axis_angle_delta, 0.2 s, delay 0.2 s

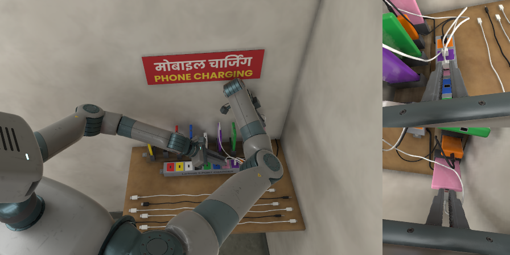R 820 -314 1047, 28 -44 -85, 89 44 7, 11. L 657 -195 920, 36 -65 -67, -89 -45 -5, 15. Base. Camera -13 -384 1962, 59 29 -76, 38 -92 -6

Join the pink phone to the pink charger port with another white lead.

right position: 0.1 0.1 -1.2; rotation: -0.43 0.70 -0.57 0.5; gripper: 0.0
left position: 0.1 0.2 -1.3; rotation: -0.28 0.73 -0.62 0.4; gripper: 0.0
